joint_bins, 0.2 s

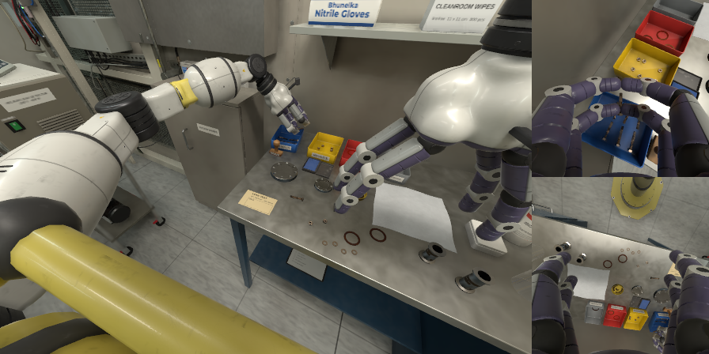R joints 122 32 -84 117 124 -97 -11, 449 -128 264, 0 0 -100, -15 99 0, 202, tips 29 -117 235, 29 116 235, -29 116 235, -29 -116 235. L joints 91 31 -83 60 -66 63 -133, 992 180 97, 27 -62 -74, -92 -39 -1, 0, tips 29 12 210, 29 -11 210, -29 -13 210, -29 13 211. Torso joints 565. Camera 148 32 535, 68 27 -68, 37 -93 0

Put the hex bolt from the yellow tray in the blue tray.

128 128 128 128 128 128 128 255 128 128 128 128 128 128 128 128 128 128 128 128 130 128 125 125 125 132 132 0 128 128 128 128 128 128 128 128 128 128 128 128 128
